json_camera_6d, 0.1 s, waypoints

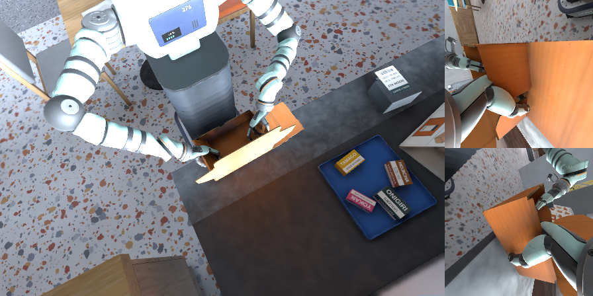R -54 57 945, 30 65 70, 87 -49 9, 41, tips 12 27 103, 18 80 105, 3 81 105. L 163 -45 960, 49 77 40, 87 -44 -23, 21, tips 13 -28 105, 18 -39 97, 4 -84 102. Base. Camera 1682, -12 -38 -92
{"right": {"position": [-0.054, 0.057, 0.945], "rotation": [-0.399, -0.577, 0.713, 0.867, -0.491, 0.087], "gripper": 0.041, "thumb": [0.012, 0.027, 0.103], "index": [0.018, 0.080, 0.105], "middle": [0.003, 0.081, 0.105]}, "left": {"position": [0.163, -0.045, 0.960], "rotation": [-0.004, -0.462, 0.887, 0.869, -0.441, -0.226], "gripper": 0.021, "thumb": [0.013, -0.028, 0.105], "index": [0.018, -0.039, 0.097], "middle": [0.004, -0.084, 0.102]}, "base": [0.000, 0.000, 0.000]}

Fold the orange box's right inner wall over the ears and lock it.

{"right": {"position": [-0.056, 0.059, 0.941], "rotation": [-0.432, -0.656, 0.619, 0.866, -0.494, 0.082], "gripper": 0.026, "thumb": [0.015, 0.043, 0.099], "index": [0.017, 0.065, 0.106], "middle": [0.003, 0.073, 0.105]}, "left": {"position": [0.164, -0.042, 0.965], "rotation": [0.014, -0.479, 0.878, 0.865, -0.435, -0.252], "gripper": 0.005, "thumb": [0.014, -0.040, 0.101], "index": [0.017, -0.032, 0.093], "middle": [0.003, -0.081, 0.106]}, "base": [0.000, -0.001, 0.000]}
